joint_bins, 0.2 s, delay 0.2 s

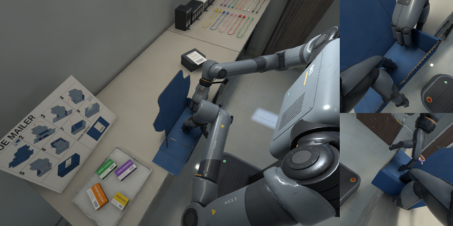R joints 12 44 -36 118 67 -68 -45, 422 -92 824, 1 1 -100, 1 100 2, 13, tips 16 38 121, 25 67 125, 6 68 125, -14 68 120. L joints 26 43 -66 128 27 -89 68, 365 50 838, -38 8 -92, -90 18 39, 86, tips 17 4 124, 28 -98 124, 6 -98 125, -17 -97 121. Torso joints 695. Base. Camera 271 417 1565, 31 -45 -84, -85 -52 -4

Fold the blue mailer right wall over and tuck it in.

130 126 122 126 120 126 134 0 128 128 128 128 128 128 128 128 128 128 128 128 130 131 136 146 139 110 131 227 128 128 128 128 128 128 128 128 128 128 128 128 128 128 128 128
